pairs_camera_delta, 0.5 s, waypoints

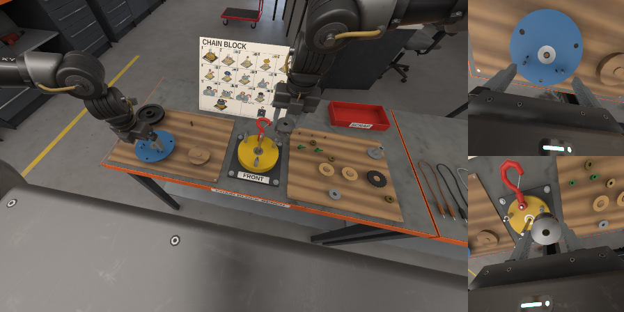R 163 -104 518, 1 52 86, 98 18 -12, 57. L -329 -45 623, 2 45 89, 98 18 -12, 110. Base. Camera 588, 0 -52 -86

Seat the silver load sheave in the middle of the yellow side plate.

R: position x=-68 y=+4 z=-2 rotation rx=+0.0 ry=-0.3 rz=+0.1 grip=-11 | L: position x=-5 y=+1 z=+2 rotation rx=+0.0 ry=-0.3 rz=+0.1 | base forward=+0 left=+0 turn_left=+0.0
